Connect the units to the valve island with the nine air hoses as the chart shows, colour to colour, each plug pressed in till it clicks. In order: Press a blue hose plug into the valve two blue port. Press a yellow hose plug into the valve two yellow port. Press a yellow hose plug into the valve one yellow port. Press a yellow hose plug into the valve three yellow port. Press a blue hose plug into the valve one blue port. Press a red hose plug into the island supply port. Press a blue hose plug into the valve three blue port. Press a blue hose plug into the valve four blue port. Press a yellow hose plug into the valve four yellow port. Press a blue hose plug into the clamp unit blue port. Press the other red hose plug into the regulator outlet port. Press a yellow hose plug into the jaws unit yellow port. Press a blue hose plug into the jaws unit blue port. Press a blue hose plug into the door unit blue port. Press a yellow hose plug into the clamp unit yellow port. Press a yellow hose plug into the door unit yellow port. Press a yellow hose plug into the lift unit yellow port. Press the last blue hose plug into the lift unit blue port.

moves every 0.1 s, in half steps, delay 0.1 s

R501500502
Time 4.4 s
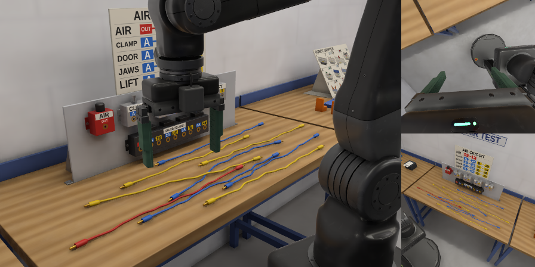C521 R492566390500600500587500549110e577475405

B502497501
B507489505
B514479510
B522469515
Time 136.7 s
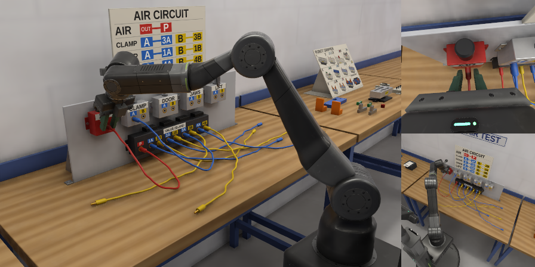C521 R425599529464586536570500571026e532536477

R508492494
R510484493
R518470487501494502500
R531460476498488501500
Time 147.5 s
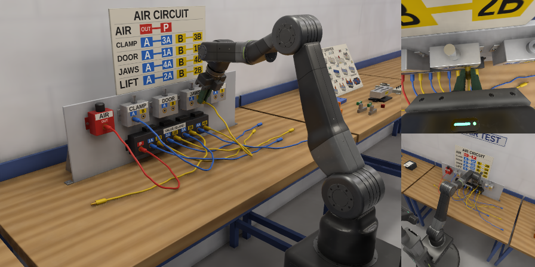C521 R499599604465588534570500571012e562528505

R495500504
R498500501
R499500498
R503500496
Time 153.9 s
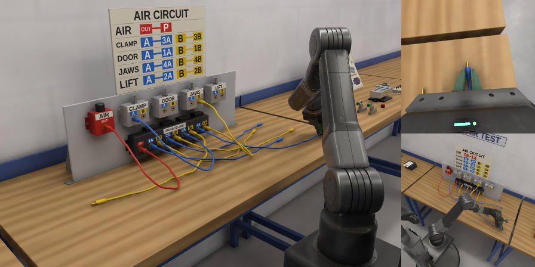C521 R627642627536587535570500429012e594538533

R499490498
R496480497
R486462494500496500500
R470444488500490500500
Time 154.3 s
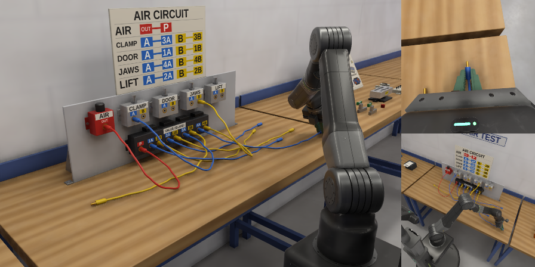C521 R626639627535587535570500429012e594537532

R446430480500480500500
R427422473500472500500
R410420470500466500500
R399424467498464501500
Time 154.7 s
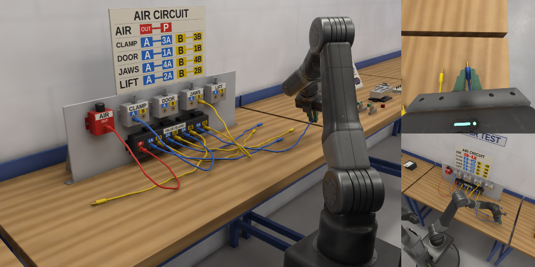C521 R611622622528586542583500444012e589528517

R394426465498462501500
R394426465500462500500
R394426465500460500500
R393428463498460501500
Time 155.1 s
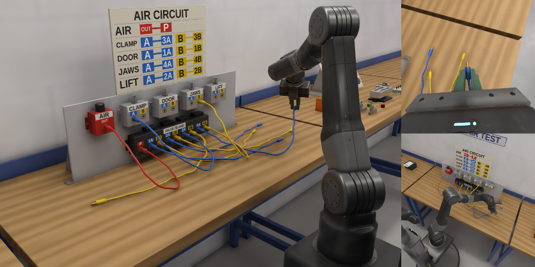C521 R588607615516586548595499470012e586521502

R390434462499460503500
R386444462501458502500
R381456460500456500500
R377466458500454500500
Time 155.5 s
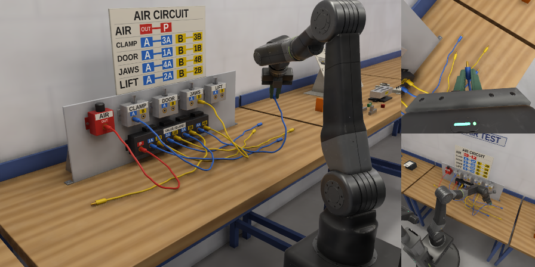C521 R567595608502586550600500496012e585519493

R374474457498454501500
R373478455498454501500
R372482456499452503500
R373488455499452503500
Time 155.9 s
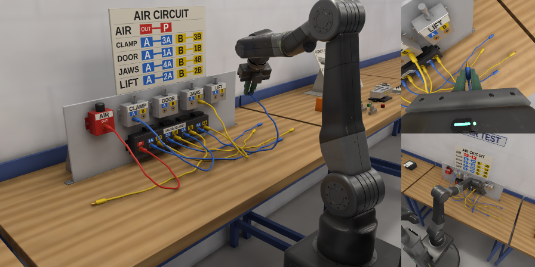C521 R537590598483587547594499534012e581518487

R375498454500454500500
R376510456500456500500
R388522466499460503500
R404532480499466503500
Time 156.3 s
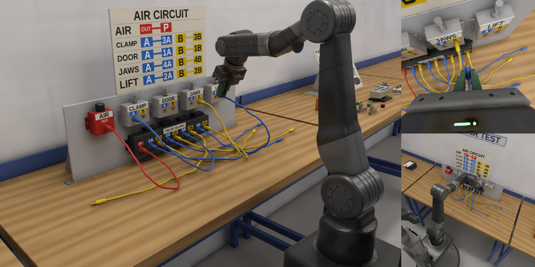C521 R514591589471587540580499560012e577518488

R426538498501478502500
R445538511500488500500
R462526518
R476512519
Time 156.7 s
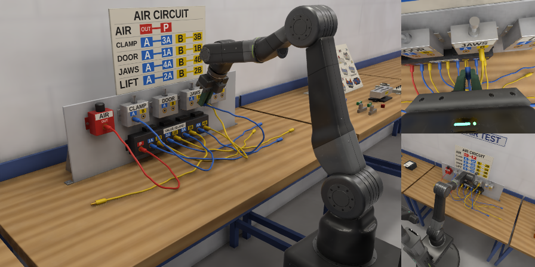C521 R499598590465587535571500571012e569522493

R488502512
R496500506
R499498503
hold
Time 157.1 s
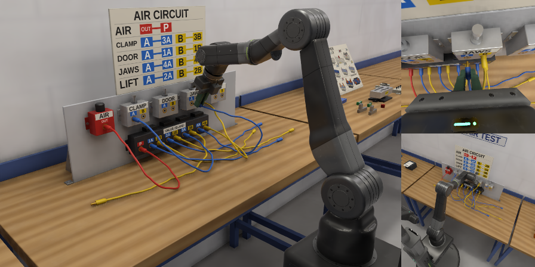C521 R496600592465587535571500571012e565524497

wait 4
R504500498
hold
hold
R502498499
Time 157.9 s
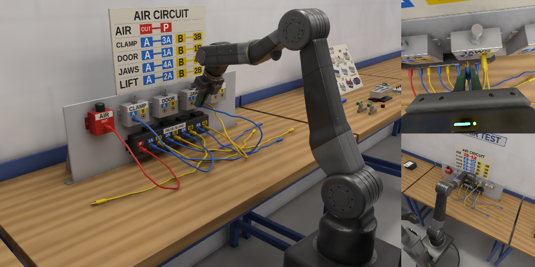C521 R496600592465587535571500571012e565524497

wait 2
R498498501
R495498504497500499500
R493498508
R493498508
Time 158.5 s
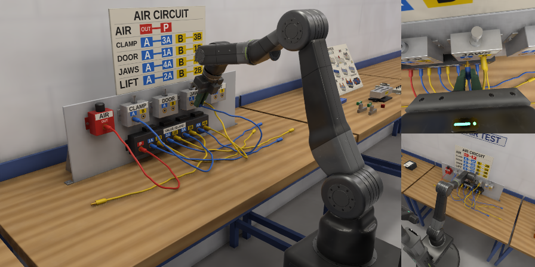C521 R495600593465587534571500571012e565524498

R494498505
R494498505
R493498508
R493500508
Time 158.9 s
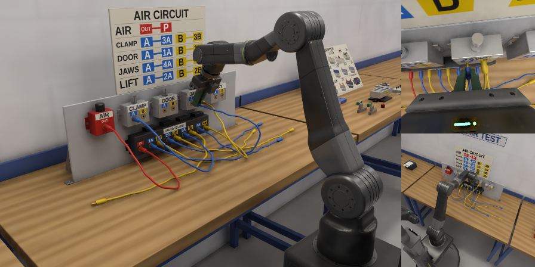C521 R494599595465587534571500571012e563525499

R491500509503500501500
R489500510
R490500512
R486500513
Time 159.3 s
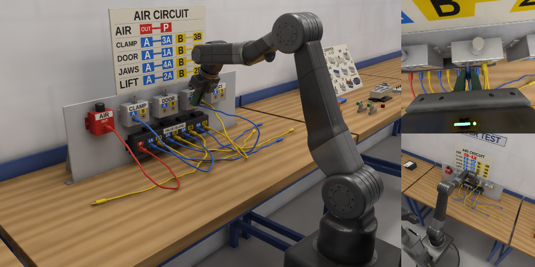C521 R493599596466588534570500571012e562526501

R486500516
R484500517
R488500512
hold
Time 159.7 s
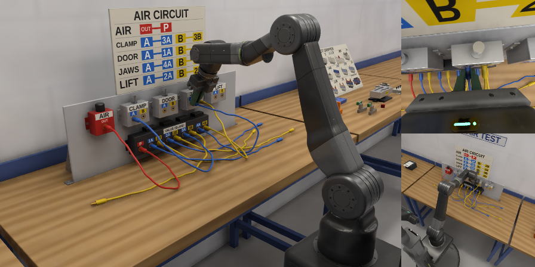C521 R492599597466588533570500571012e560527502

R491500509
R495500507
R497500504
R500500500
R504500498
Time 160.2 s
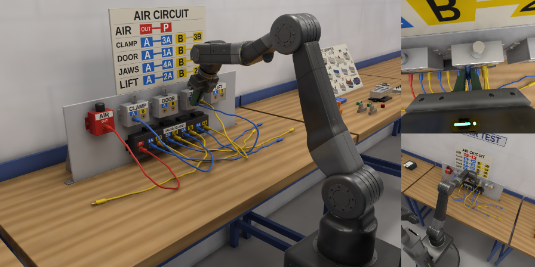C521 R492599597466588534570500571012e561527502

R505500496
hold
hold
hold
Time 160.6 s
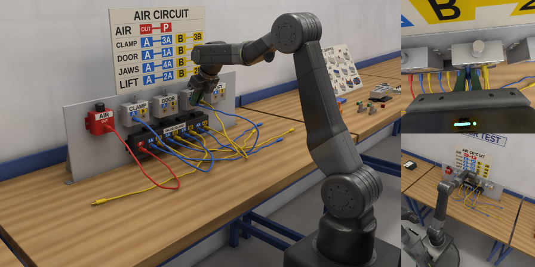C521 R492600597465587535570500571012e562526501

R503498496499500498514
R504498498
R502498499
hold
R501500497
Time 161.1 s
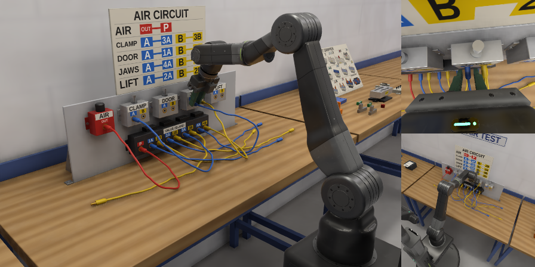C521 R492599597465587535570499571026e562526501

R505498496
R506492495
R510484493
R518472491500504500500
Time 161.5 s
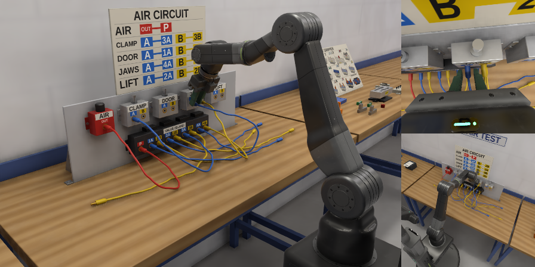C521 R493599596466587535570499571026e562526500

R529462490500510500500
R547460495501520502500
R563466502501530502500
R580476510500542500500
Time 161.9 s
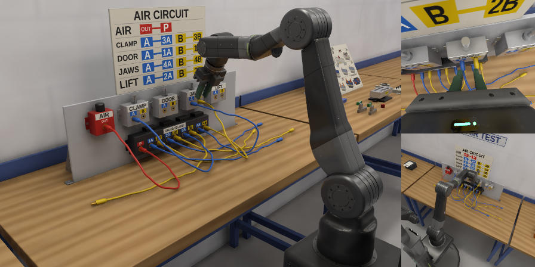C521 R500591595469587539578500563026e566523496

R589488514500550500500
R595494516500552500500
R597498517500552500500
R597498517500554500500
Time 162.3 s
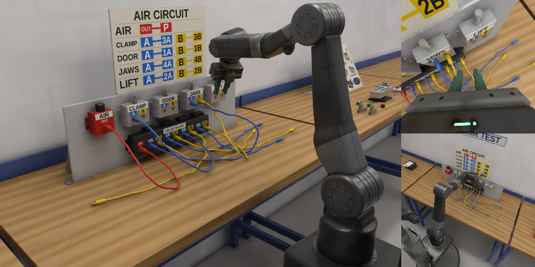C521 R519589598484587547595500532026e572520493

R595500516500554500500
R596498515501554497500
R596502513501552497500
R591512513500550500500
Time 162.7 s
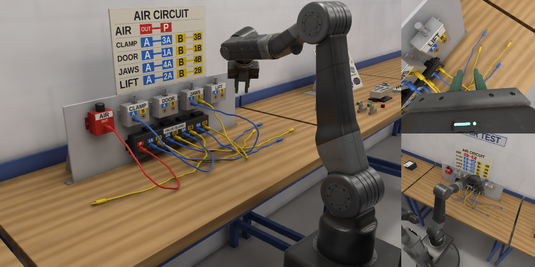C521 R540589602504587549600500492026e576520492

R586528512500548500500
R576554510502544499500
R568578507502538499500
R559600507499532498500
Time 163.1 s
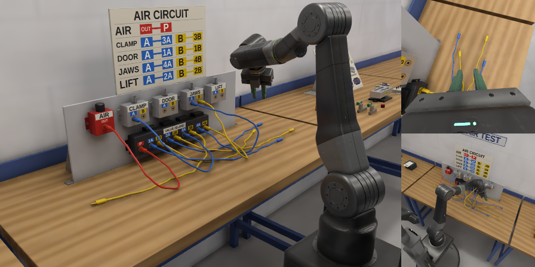C521 R559600605521587545590501456026e577521497

R554610505499530498500
R551608504500528500500
R549596505502528499500
R546576504502526499500
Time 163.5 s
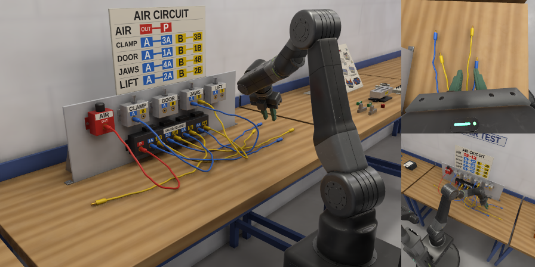C521 R569621607530587540580500440026e575524506

R538556501500522500500
R529532499500516500500
R517516498500510500500
R508504498
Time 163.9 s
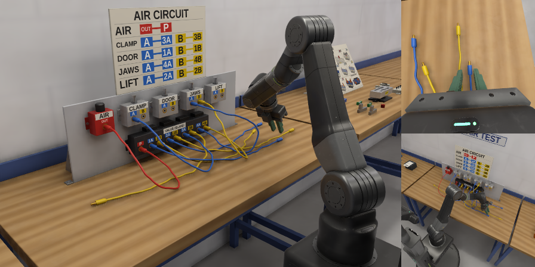C521 R576632608536587535570500429026e574529514

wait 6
R499498498
hold
hold
hold
R501504497
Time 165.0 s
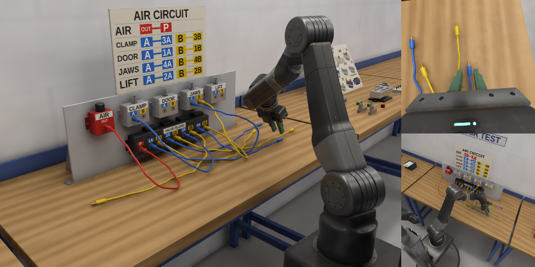C521 R576632608536587535570500428026e573529515

R504510498
R504520500
R505526502
R506530504502500499500
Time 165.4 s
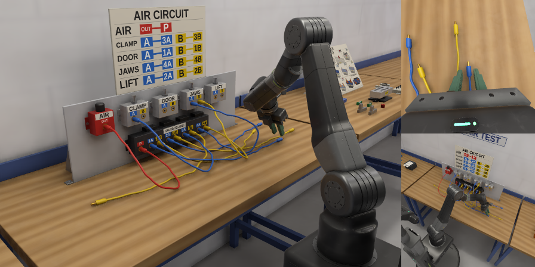C521 R577635608536587535570500428026e573530516

R506530504
R505522502
R504512498500500500474
R501504497
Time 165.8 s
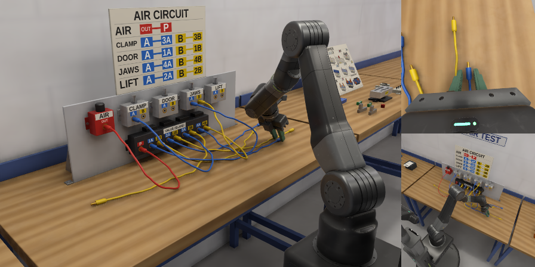C521 R578641609536586535570500428026e572532520

hold
hold
hold
hold
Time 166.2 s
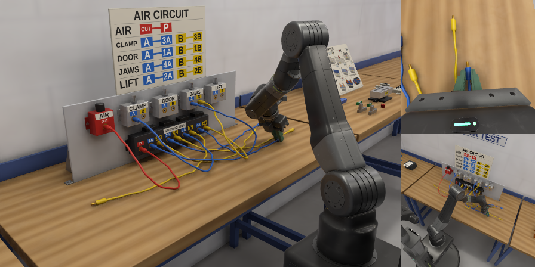C521 R578642609536586535570500428012e572532520

hold
R499492498
R496482497
R488462493501494502500
R476442487501488502500
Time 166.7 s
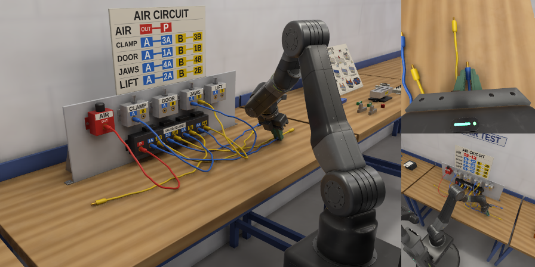C521 R578639609536586535570500429012e572532519

R464420480500484500500
R456404477499480498500
R451390477500478500500
R451384477500476500500
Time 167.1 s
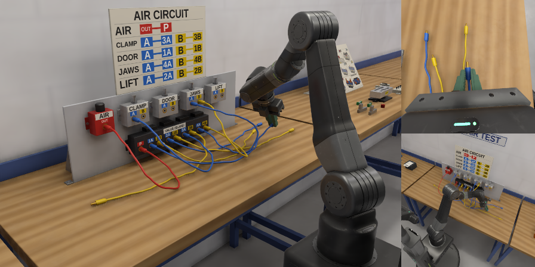C521 R569621605531586540579500439012e574526508

R450384475500476500500
R447388474500476500500
R439406470500472500500
R424428463500464500500
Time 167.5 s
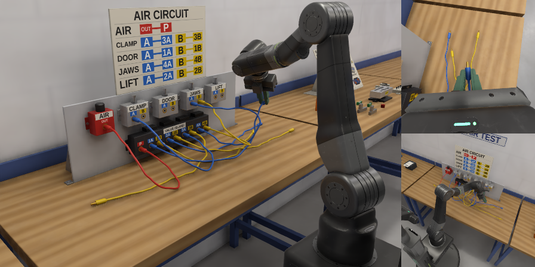C521 R558597600523586545589500454012e578520494

R407454456500456500500
R395476449498452501500
R387492446498450501500
R384498445498448501500
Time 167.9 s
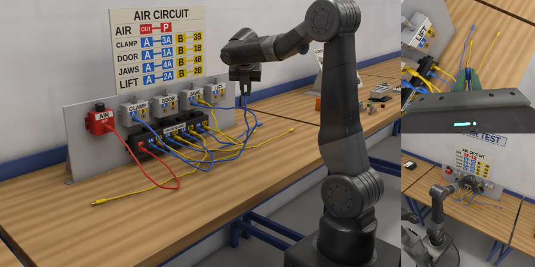C521 R537589590508586550599499485012e579518485

R383500443499446503500
R385500442499446503500
R385500442498446501500
R385502442500446500500
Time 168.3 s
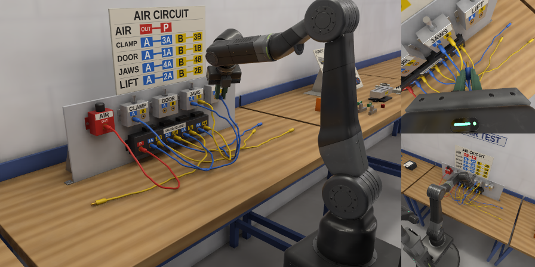C521 R513589578488586549597500524012e577517481

R387506442500446500500
R391512444499448503500
R401522457499456503500
R413532471498464501500
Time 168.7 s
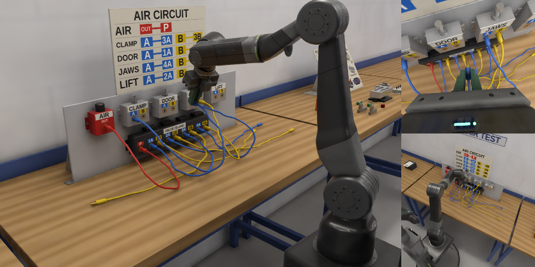C521 R489591566471586541581499559012e572518481

R431538491498476501500
R449538509498486501500
R467526518
R478514519
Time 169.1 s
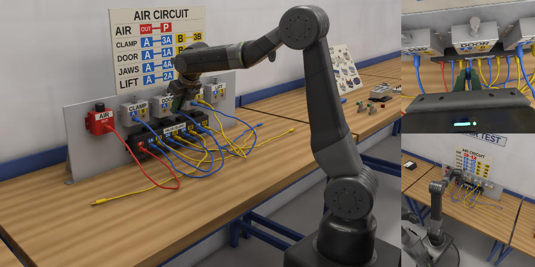C521 R475598566465587535570500571012e562522485

R489502514
R496500506
R499498503
hold
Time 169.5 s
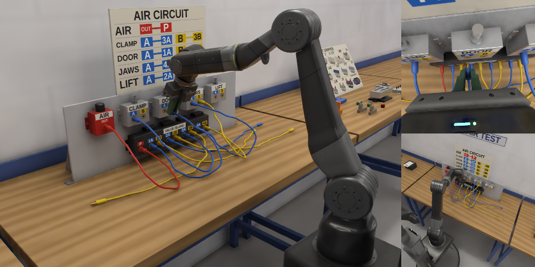C521 R472600568465587535570500571012e559523488

hold
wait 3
R504498500
hold
hold
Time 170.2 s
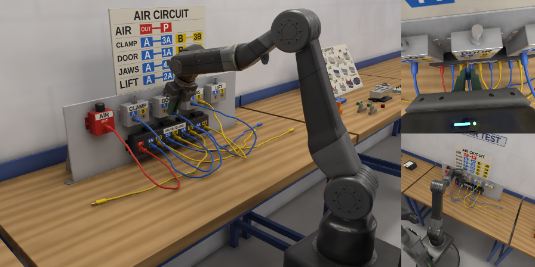C521 R472600569465587535571500571012e558524488

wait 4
R500498500
R497498504
R494498505
R495498507
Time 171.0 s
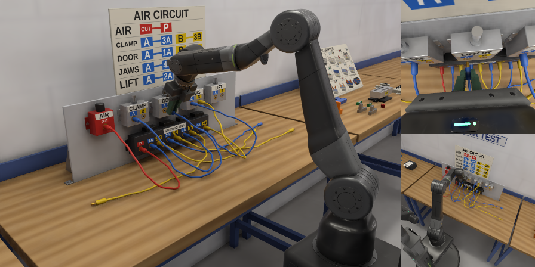C521 R471600569465587535571500571012e558524488

R495498507
R495498507
R495498507
R493498508
